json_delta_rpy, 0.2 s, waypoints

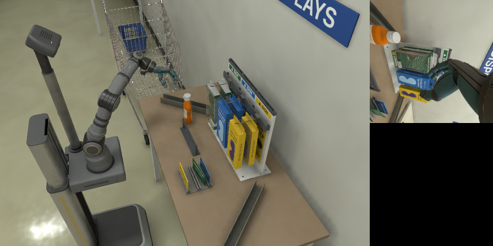R 504 157 368, 23 -72 -66, 97 19 13, 38, tips 12 14 104, 20 64 105, 6 65 105. Base. Camera 227 -1182 1344, 19 71 -68, 96 -28 -3

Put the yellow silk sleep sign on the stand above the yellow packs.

{"arm": {"position": {"x": -3.2, "y": -27.1, "z": -17.8}, "rotation": {"roll": 3.1, "pitch": 1.5, "yaw": -0.4}, "grip": 0.20, "thumb": {"thumb_x": 0.8, "thumb_y": 11.7, "thumb_z": 0.0}, "index": {"index_x": -0.3, "index_y": -11.7, "index_z": 0.0}, "middle": {"middle_x": 0.0, "middle_y": -11.8, "middle_z": 0.0}}, "base": {"forward": -0.1, "left": 0.0, "turn_left": 0.0}}
